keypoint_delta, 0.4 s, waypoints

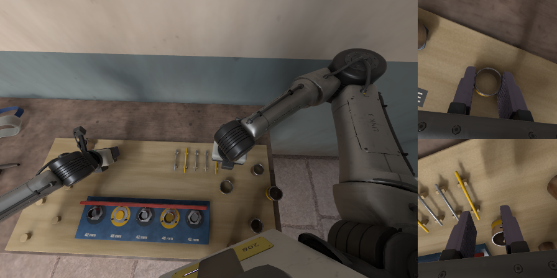R 60 487 116, 0 100 0, 99 -1 -16, 35. L -389 550 157, -8 86 51, 99 0 16, 31. Base. Head -19 69. Camera 584, 0 93 36, 100 0 0

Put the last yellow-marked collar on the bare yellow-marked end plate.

R500500500 L500502499512500502488500498
